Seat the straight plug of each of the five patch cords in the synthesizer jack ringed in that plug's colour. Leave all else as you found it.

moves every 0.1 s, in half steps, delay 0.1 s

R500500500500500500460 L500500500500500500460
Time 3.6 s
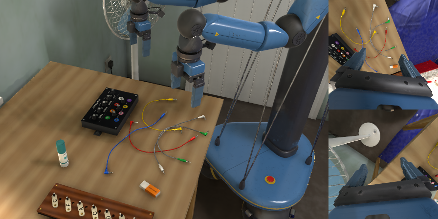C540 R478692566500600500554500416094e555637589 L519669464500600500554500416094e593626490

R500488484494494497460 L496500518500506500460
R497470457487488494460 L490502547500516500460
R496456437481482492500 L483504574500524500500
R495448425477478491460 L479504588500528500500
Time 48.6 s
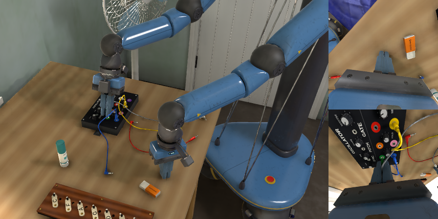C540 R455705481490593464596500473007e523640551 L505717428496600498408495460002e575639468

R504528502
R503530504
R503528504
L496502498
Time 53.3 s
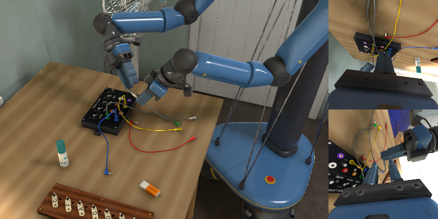C540 R477683493545561435551422462032e522650567 L483693485443580517476503403002e592665494

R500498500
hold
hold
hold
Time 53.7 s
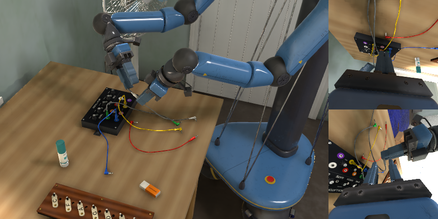C540 R477683493545561435550422462032e522650567 L484693485443580517476503403002e593665494

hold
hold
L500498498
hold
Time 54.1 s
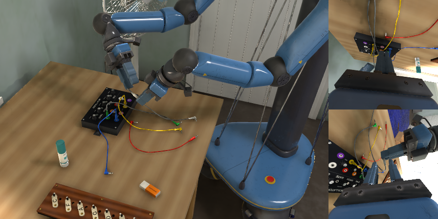C540 R477683493545561435551422462032e522650567 L484693485443580517476503403002e592665494

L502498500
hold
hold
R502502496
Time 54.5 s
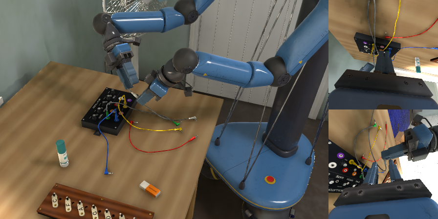C540 R477683493545561435551422462032e522650567 L484692485443580517476503403002e593665494

R507510479500500504500
R511520461501500508500
R511520461503500508500
R507514473
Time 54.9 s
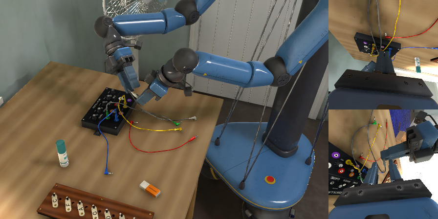C540 R478686487543563435553425462032e523649564 L484692485443580517476503403002e593665494

R504506486500500502500
hold
hold
R500500500500500500468
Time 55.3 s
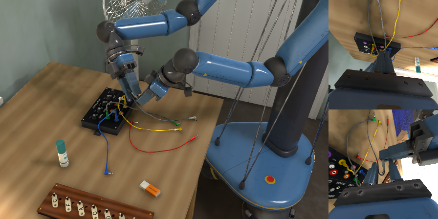C540 R479687485542564436555425462032e523649563 L484692485443580517476503403002e593665494

hold
hold
hold
hold
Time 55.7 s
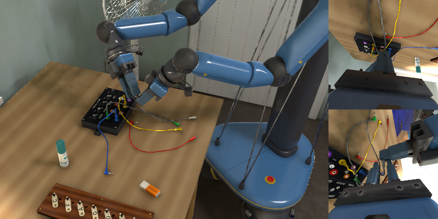C540 R479687485542564436555425462010e523649563 L484692485443580517476503403002e593665494

hold
hold
hold
hold
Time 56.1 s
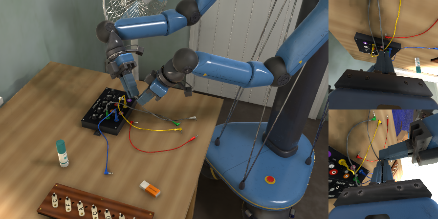C540 R479687485542564435554425462007e523649563 L484692485443580517476503403002e593665494

R502500502
hold
hold
hold
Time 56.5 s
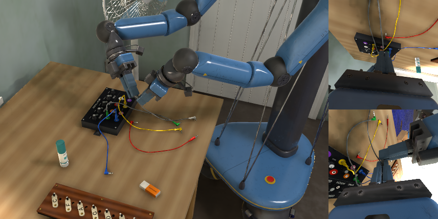C540 R479687485542564435554425462007e523649563 L484692485443580517476503403002e593665494

hold
hold
hold
hold
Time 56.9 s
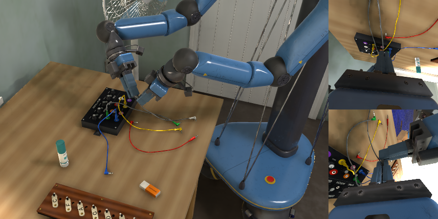C540 R479687485542564435554425462007e523649563 L484692485443580517476503403002e593665494

hold
hold
hold
hold
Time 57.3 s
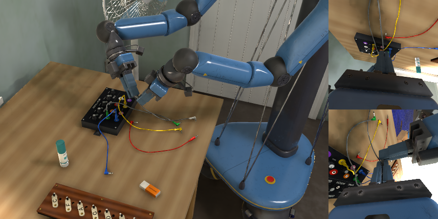C540 R479687485542564435554425462007e523649563 L484692485443580517476503403002e593665494

hold
hold
hold
hold
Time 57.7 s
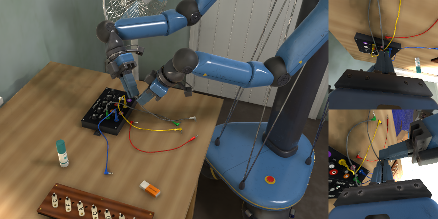C540 R479687485542564435554425462007e523649563 L484692485443580517476503403002e593665494

hold
hold
hold
hold
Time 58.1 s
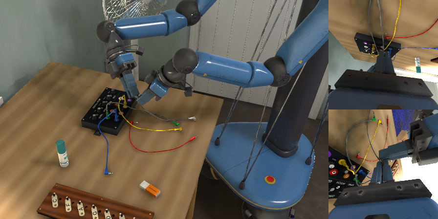C540 R479687485542564435554425462007e523649563 L484692485443580517476503403002e593665494

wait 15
R500500500500500500500
hold
hold
hold
R502498500500500500525
hold
hold
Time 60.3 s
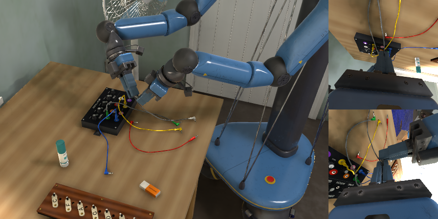C540 R479687485542563435554425462007e523649563 L484692485443580517476503403002e593665494

hold
hold
R500500500
R500498502
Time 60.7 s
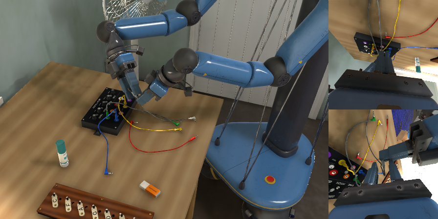C540 R479687485542563435554425462032e523649563 L484692485442580517476503403002e593665494

R498490514
R497484526502500502500
R496478536
R493474539 L500500500
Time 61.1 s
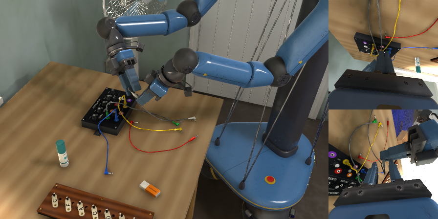C540 R479684490541565436555426461032e524651566 L484692485443580517476503403002e593665494

R496476536496500503500 L499500494495498507500
R496480530491500511500 L496500485490496515500
R500486514488498519500 L497502477485496520500
R502494498485498522500 L495502473481496524500
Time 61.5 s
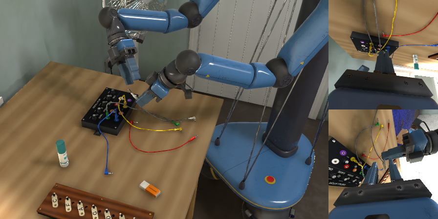C540 R478680496536564432561429466032e527656571 L483693482435575510478494403002e596667495

R504502484485498524500 L495502473481496524500
R505506476483500526500 L495502473481496524500
R504510466483500526500 L495502473483494524500
R505514460485500522500 L495502475483494524500
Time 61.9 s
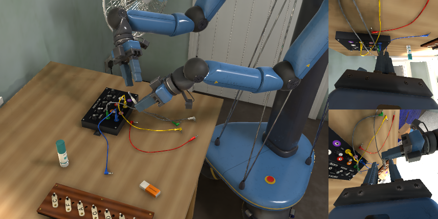C540 R478681491524561425574438474032e534661572 L482693476422563498484477404002e604671497

R503516458490500517500 L497502479485496520500
R501516460493500511500 L498502484490498515500
R499508476 L499502492495500507500
L498500498
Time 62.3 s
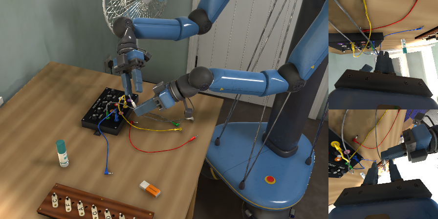C540 R479684483519558421580444478032e535661570 L481694472416553492489468406002e607672498

hold
hold
hold
hold
hold
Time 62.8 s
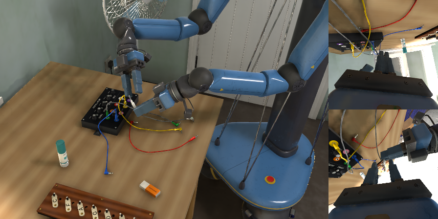C540 R479684483519558421580444478032e536661570 L481694472416553492489468406002e607672497

R502500498497498506500 L500500500502510500500
R504500500494496513500 L502500500506522499500
R506500501492494517500 L502498500510532499500
R506502501490494519500 L502498502510536499500
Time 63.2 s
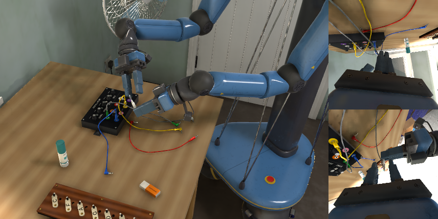C540 R479684483516557419585450482032e538663571 L481694472416553507475472407002e605671494

R504502500490494519500 L502498500510536499500
R504500500492494517500 L502498500510534499500
R504500500492494513500 L502496500508530499500
R504500500495496511500 L502498500506522499500
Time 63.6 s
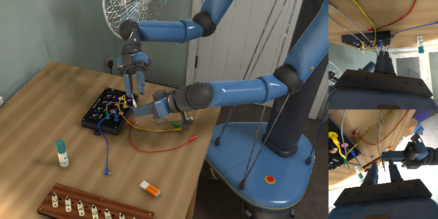C540 R480685483513553417591460489032e540665573 L481693473421552532452479415002e600667488

L500500500504512499500
hold
R500500500498500500500
L502498500
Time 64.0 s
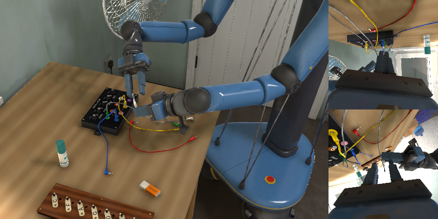C540 R481685483512553416592463490032e541666573 L481693473423552537447481417002e598666486

R500500500500500500500
R500498500
L500500500
hold
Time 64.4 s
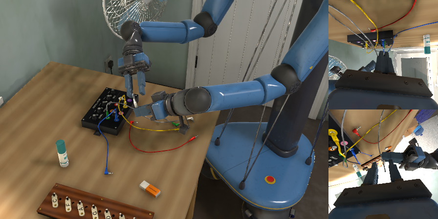C540 R480685483512553416592463490032e541666573 L481693473423552537447481417002e598666486

hold
R501504476
R502508454498500498500
R502506456
R500504468
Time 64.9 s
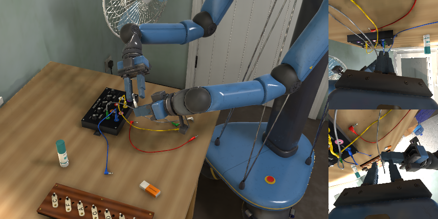C540 R481686477513552415592462491032e539663569 L481693473423552537447480417002e598666486

R500502484500500500500
hold
hold
R500500500500500500468
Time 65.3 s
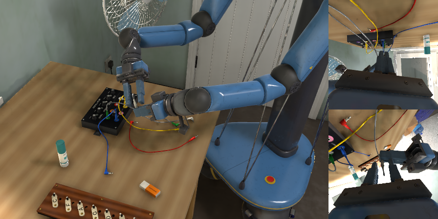C540 R480686474513552415592462491032e539662568 L481693473423552537447481417002e598666486

hold
hold
hold
hold
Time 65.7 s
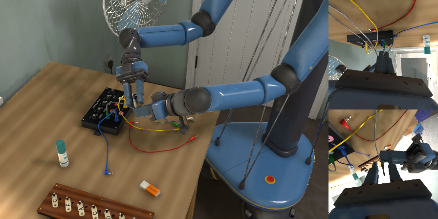C540 R480686473513552415592462491015e539662568 L481693472423552537447481417002e598666486

hold
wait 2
L500500500500500500522
hold
hold
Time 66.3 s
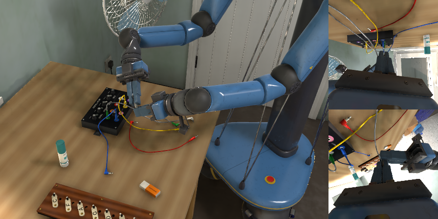C540 R480686473513552415592462491007e539662568 L481693472423552537447481417003e598666486

hold
hold
hold
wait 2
R495494505 L513496494
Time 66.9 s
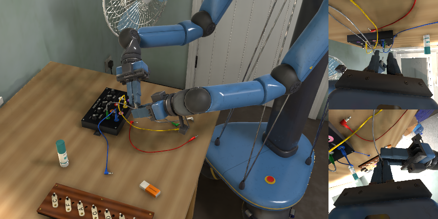C540 R480686473513552415592462491007e539662568 L481693473423552537447481417024e598666486

R488490513502500500500 L528494487500498498500
R478490530509502507500 L538496485501488492500
R472494547518504514500 L544498485504480484500
R473498557524504517500 L543502491507474479500
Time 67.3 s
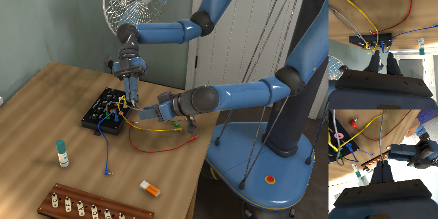C540 R476685480509558419594467487007e538662570 L489693469424557531453485413024e604669488

R474502559528506520500 L539506495507472475500
R472508561528506520500 L535508496507472475500
R472512561528506520500 L533508494505472476500
R472518565528506520500 L533508496505472476500
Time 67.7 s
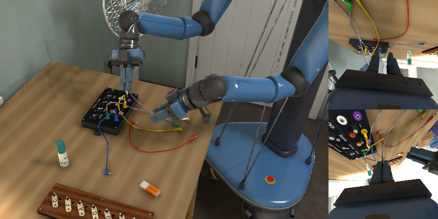C540 R470686493496574433596485477007e539664572 L497694468430569518472496404024e608672491

R473526567526504519500 L532510498507472475500
R476538563520504515500 L532510498507472475500
R479550556513502510500 L532510498507472477500
R485550536505502505500 L531510498507472477500
